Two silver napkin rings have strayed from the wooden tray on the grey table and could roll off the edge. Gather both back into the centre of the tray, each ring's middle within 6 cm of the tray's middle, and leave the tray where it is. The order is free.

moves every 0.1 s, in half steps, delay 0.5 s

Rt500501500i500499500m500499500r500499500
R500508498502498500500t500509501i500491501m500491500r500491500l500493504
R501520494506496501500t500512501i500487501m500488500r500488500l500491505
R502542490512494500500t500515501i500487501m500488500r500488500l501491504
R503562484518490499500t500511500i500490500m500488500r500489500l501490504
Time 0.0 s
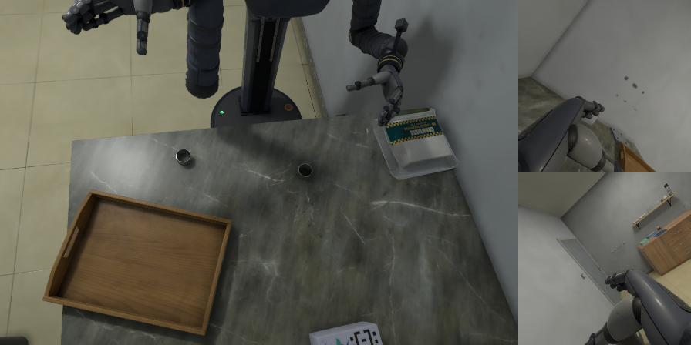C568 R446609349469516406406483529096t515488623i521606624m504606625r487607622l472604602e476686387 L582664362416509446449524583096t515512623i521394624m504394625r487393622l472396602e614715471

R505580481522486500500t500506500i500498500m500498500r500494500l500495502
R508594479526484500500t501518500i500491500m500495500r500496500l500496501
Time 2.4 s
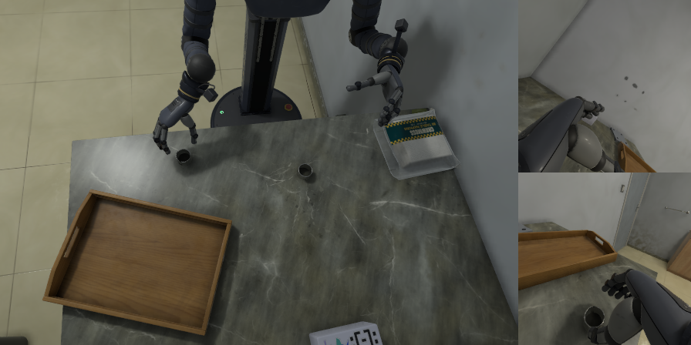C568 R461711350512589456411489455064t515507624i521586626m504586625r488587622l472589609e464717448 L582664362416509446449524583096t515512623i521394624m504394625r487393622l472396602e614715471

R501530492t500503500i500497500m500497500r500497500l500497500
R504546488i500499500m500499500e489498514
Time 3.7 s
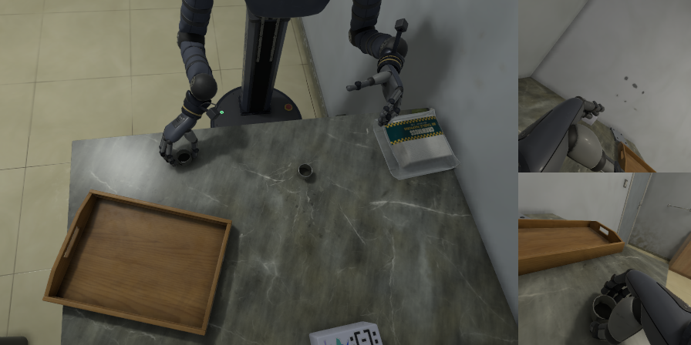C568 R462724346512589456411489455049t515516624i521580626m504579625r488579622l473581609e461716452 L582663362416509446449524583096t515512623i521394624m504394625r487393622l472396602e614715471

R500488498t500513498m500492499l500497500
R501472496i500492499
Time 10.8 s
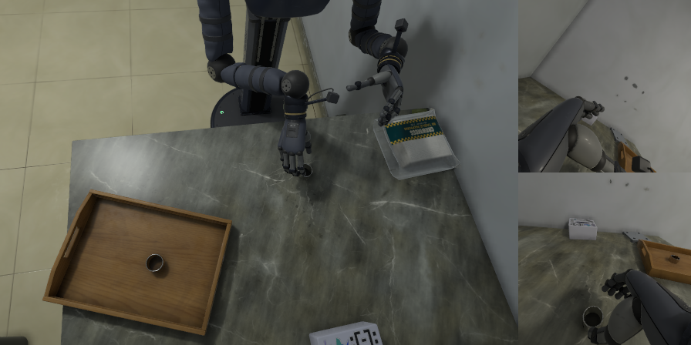C568 R552711340540588476465490407064t515507624i521586625m504587626r487587622l473588610e488712421 L582664362416509446449524583096t515512623i521394624m504394625r487393622l472396602e614715471

R507528495t500503500i500497500m500497500r500497500l499500499
R509544493t500505500m500499500l499499499
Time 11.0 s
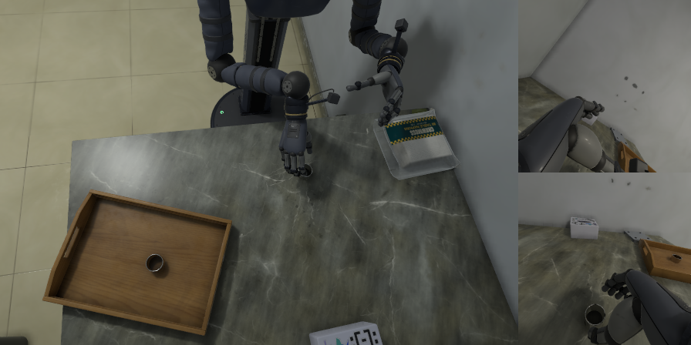C568 R552711340540588476465490407064t515507624i521586625m504587626r487587622l473586610e488712421 L582663362416509446449524583096t515512623i521394624m504394625r487393622l472396602e614715471

R512552490t500503500i500497500m500497500r500497500l500501499
R510546491t500504500i500495500m500495500r500495500l500496500
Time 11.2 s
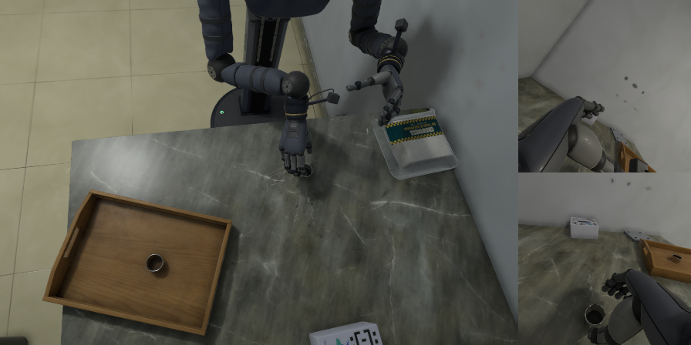C568 R552711340540588476465490407064t515507624i521586625m504587626r487587622l473587610e488712421 L581664362416509446449524583096t515512623i521394624m504394625r487393622l472396602e614715471

R507532495t500504500i500495500r500495500l500494500
R504516499t500504500m500495500r500496500
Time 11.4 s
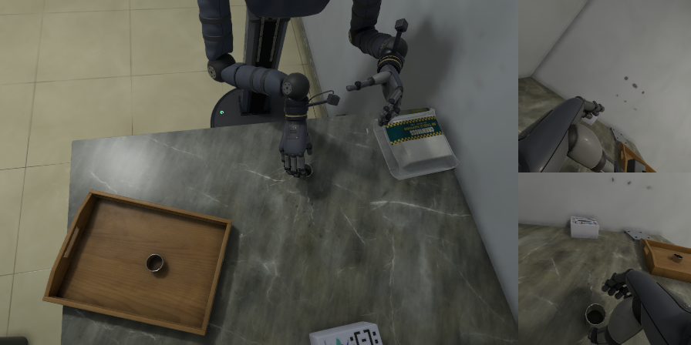C568 R553714339540588476465490407063t515508624i521585625m504586626r487586622l473586610e488712422 L582664362416509446449524583096t515512623i521394624m504394625r487393622l472396602e614715471

Rt500504500i500498500m500498500
R500500500t500501500m500498500r500499500
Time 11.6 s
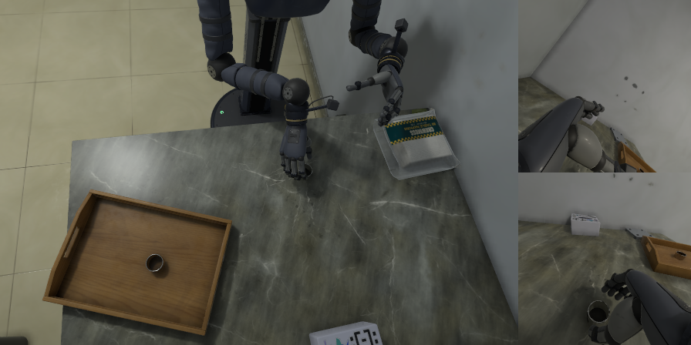C568 R554721338540588476465490407057t515511624i521583625m504584626r488584622l473587609e488712423 L582664362416509446449524583096t515512623i521394624m504394625r487393622l472396602e614715471

Rt500504500i500497500m500498500r500494500l500494500
Rt500502500i500497500m500496500r500497500l500496500
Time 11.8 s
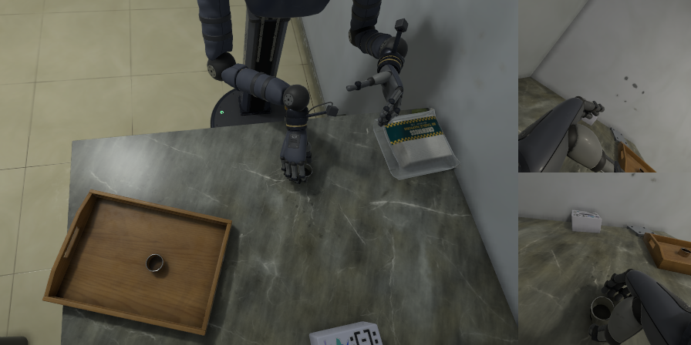C568 R555724337540588476465490407051t515514624i521579625m504581626r488580622l473581609e488713424 L582664362416509446449524583096t515512623i521394624m504394625r487393622l472396602e614715471

Rt500504500i500495500m500494500r500495500l500495500
Rt500504500i500495500m500494500r500495500l500495500
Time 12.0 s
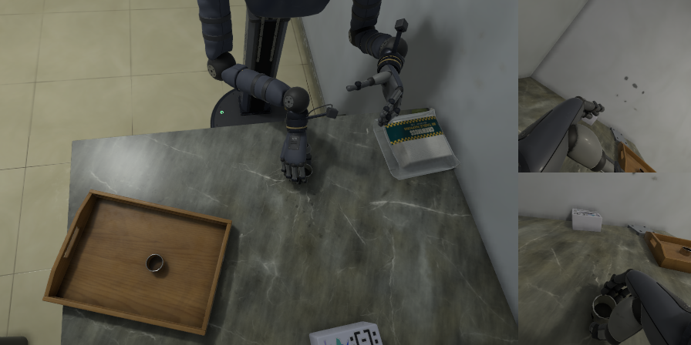C568 R555724337540588476465490407048t515516624i521578625m504579626r488579622l472580609e488713424 L582664362416509446449524583096t515512623i521394624m504394625r487393622l472396602e614715471

Rt499500500i500495500m500500499r500495500
Rt500504499i500499500m500498499r500496500l500497500
Rt500511498i500497499m500497499
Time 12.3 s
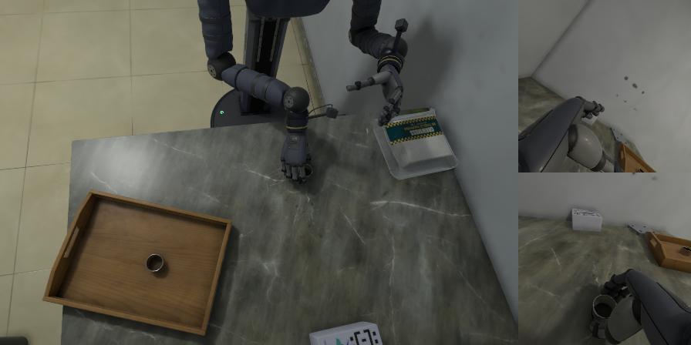C568 R555724337540588476465490407045t515517624i521576625m504577626r488576622l472577609e488713424 L582664362416509446449524583096t515512623i521394624m504394625r487393622l472396602e614715471

Rt501517497i499494499m500495499
R500498500t501516497i499493499m500494499
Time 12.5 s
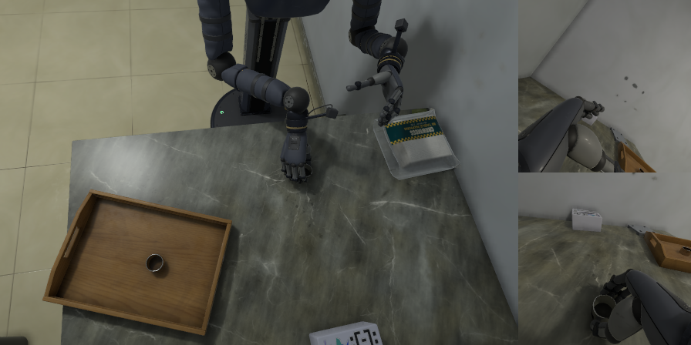C568 R555724337540588476465490407041t515518625i521573625m504574626r488573622l472573609e488713424 L582664362416509446449524583096t515512623i521394624m504394625r487393622l472396602e614715471

R498486500t501516497i499492498m500493498r500498500l500499500
R496468499t500510499i500494499m500494499
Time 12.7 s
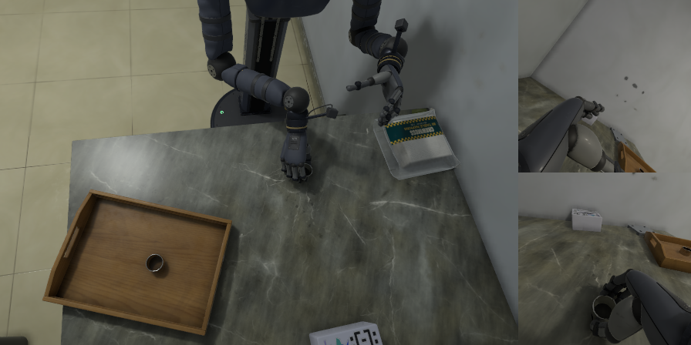C568 R555724337540588476465490407042t515517625i521572626m504575625r488570622l472571609e488713424 L582664362416509446449524583096t515512623i521394624m504394625r487393622l472396602e614715471

R489450494
R484442489t500511498
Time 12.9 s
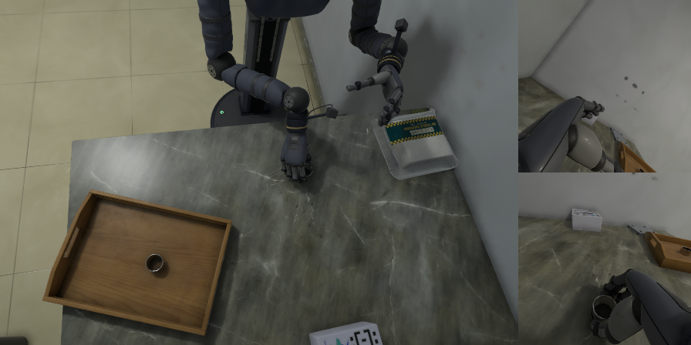C568 R555724337540588476465490407039t515520624i521573625m504575626r488569622l472571609e488713424 L582664362416509446449524583096t515512623i521394624m504394625r487393622l472396602e614715471

R480450487e505492485
R480466488e509498497
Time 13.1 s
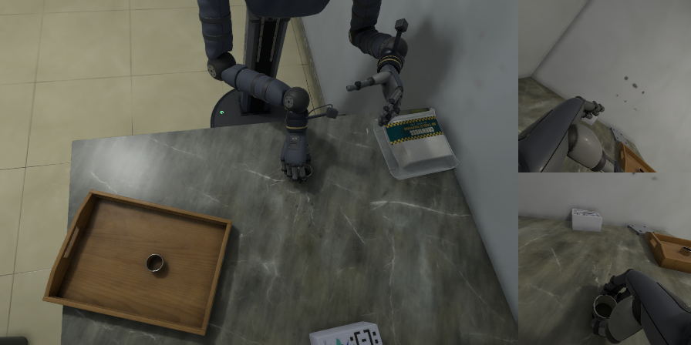C568 R555723337540588476465490407039t515520624i521573625m504575626r488569622l472570609e488713423 L582664362416509446449524583096t515512623i521394624m504394625r487393622l472396602e614715471

R489484494e508500501
Re504500503
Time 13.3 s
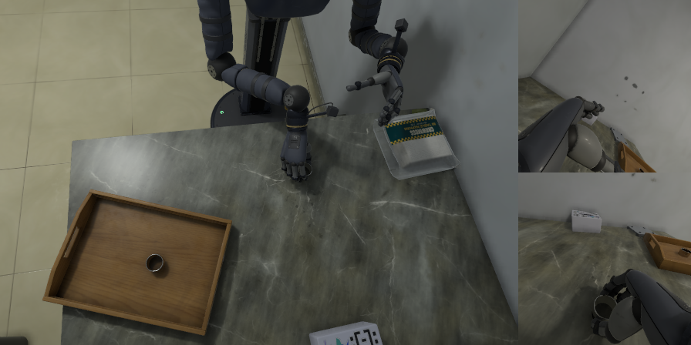C568 R554720337540588476465490407039t515519624i521572625m504574626r488568622l472570609e488712422 L582664362416509446449524583096t515512623i521394624m504394625r487393622l472396602e614715471

hold
R500500500
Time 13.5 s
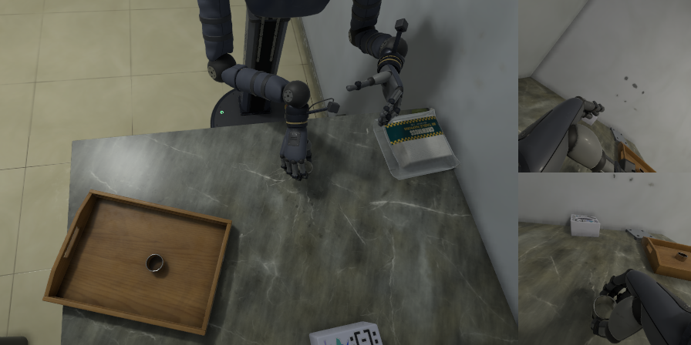C568 R552713336540588475465490407039t515519624i521572625m504574626r488568622l472570609e489711420 L582663362416509446449524583096t515512623i521394624m504394625r487393622l472396602e614715471

R498498498
R487498494498502500500
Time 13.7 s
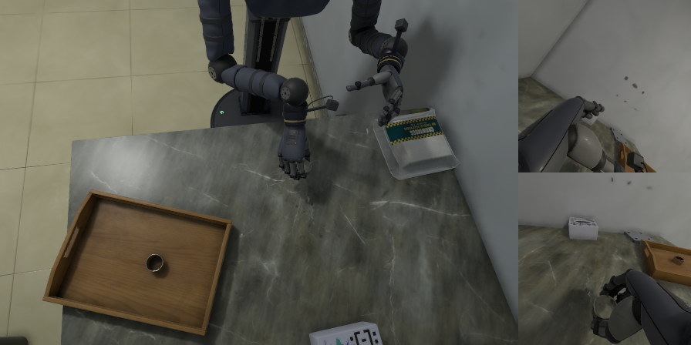C568 R550710335540588476465490407039t515519624i521572625m504574626r488568622l472570609e490711420 L581664362416509446449524583096t515512623i521394624m504394625r487393622l472396602e614715471

R470496485498506500500e493502503
R447496475500510500500e494502501
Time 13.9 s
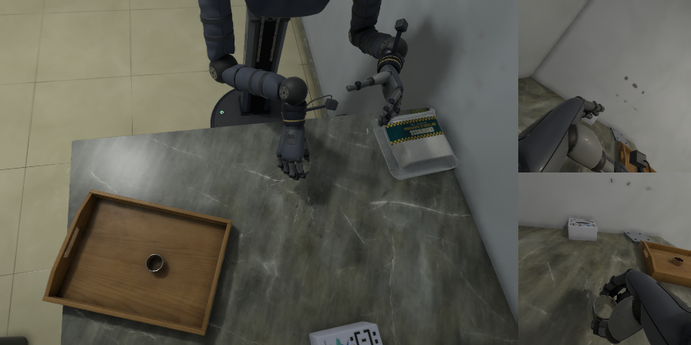C568 R550710335540588476465490407039t515519624i521572625m504574626r488568622l472570609e490711420 L582663362416509446449524583096t515512623i521394624m504394625r487393622l472396602e614715471

R427494463500516500500e488502498
R412494457500520500500e485500495
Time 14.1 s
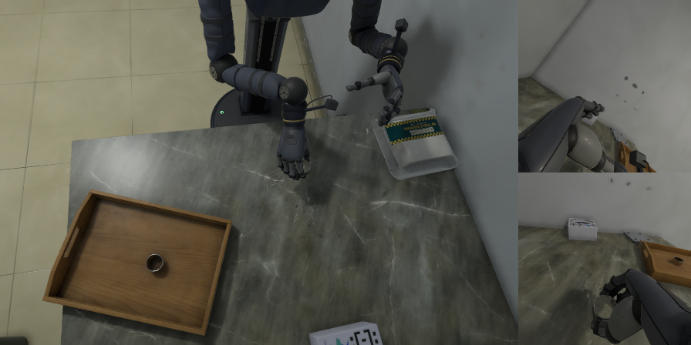C568 R550710334540588476465490407039t515519624i521572625m504574626r488568622l472570609e490711420 L581664362416509446449524583096t515512623i521394624m504394625r487393622l472396602e614715471

R403492451498520500500e487498494
R399492451498520500500e489498492
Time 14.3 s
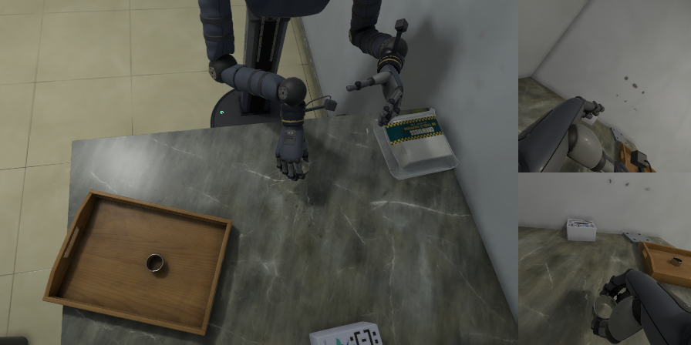C568 R546710332539588474462490408039t515519624i521572625m504574626r488568622l472570609e489711420 L582664362416509446449524583096t515512623i521394624m504394625r487393622l472396602e614715471

R401494451498522500500e490496488
R401494451500522500500e488492484
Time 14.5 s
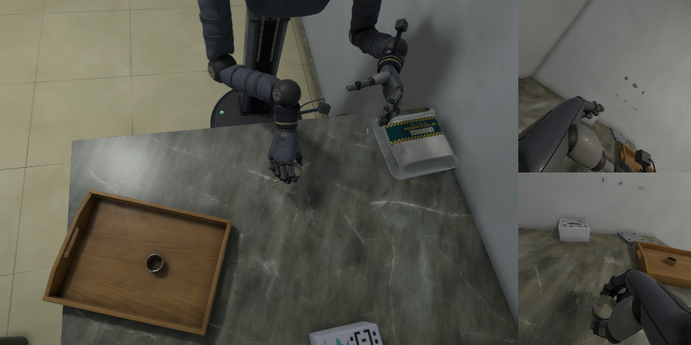C568 R537709328538588471456490411039t515519624i521572625m504574626r488568622l472570609e488711420 L582664362416509446449524583096t515512623i521394624m504394625r487393622l472396602e614715471

R401496449500522500500e487490480
R399498449498522500500e484490477
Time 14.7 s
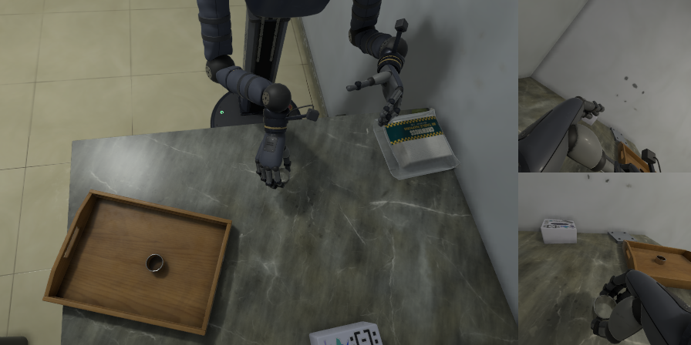C568 R529708324536588469451490413039t515519624i521572625m504574626r488568622l472570609e486711419 L582663362416509446449524583096t515512623i521394624m504394625r487393622l472396602e614715471

R399496451498522500500t500513498i500494499r500498499e480488474
R401496451498522500500e478484472
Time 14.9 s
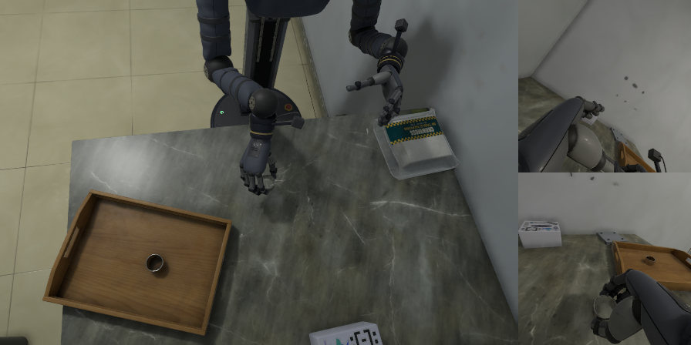C568 R518708318534588466445490417039t515519624i521572625m504574626r488568622l472570609e485711418 L581664362416509446449524583096t515512623i521394624m504394625r487393622l472396602e614715471

R401498451498522500500t500514498m500494499e475482467
R401500451500522500500t500515497i499493498r500499500e473480467
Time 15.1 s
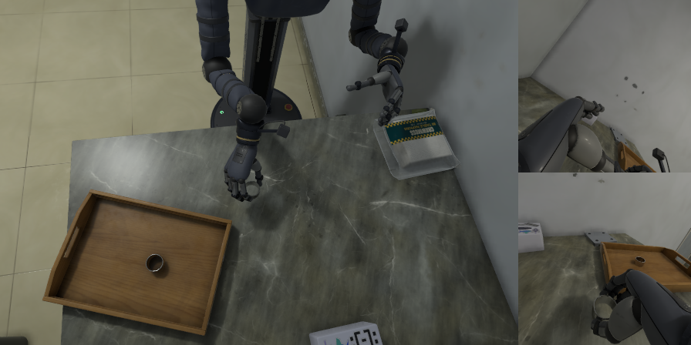C568 R508707313532588464438490422039t515519624i521572625m504574626r488568622l472570609e484709416 L582663362416509446449524583096t515512623i521394624m504394625r487393622l472396602e614715471

R401500451500522500500t501516496i499492498m501493498e474476463
R401500449498520500500
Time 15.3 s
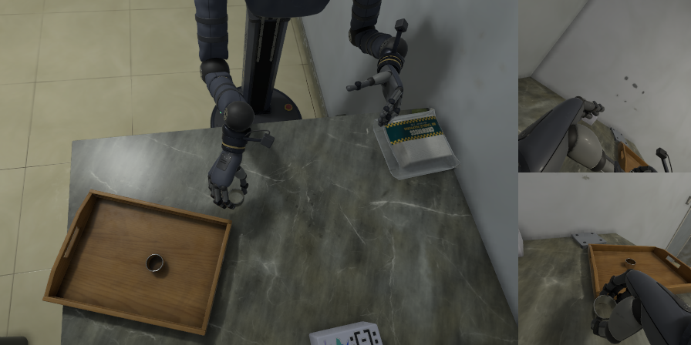C568 R497707307529587461432490427039t515519624i521572625m504574626r487568622l472570609e482708413 L582664362416509446449523583096t515512623i521394624m504394625r487393622l472396602e614715471

R401502449498520502500t500516497
R401506451498520502500
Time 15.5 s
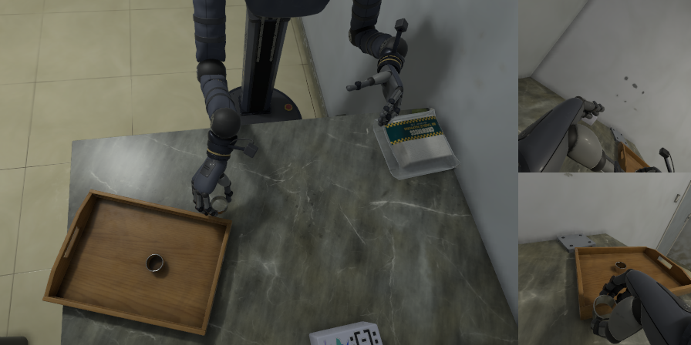C568 R486707302526587458427490433039t515520624i521572625m504574626r487567621l472570609e479706410 L581664362416509446449524583096t515512623i521394624m504394625r487393622l472396602e614715471

R403512451498520500500
R404522454498516500500e482462463
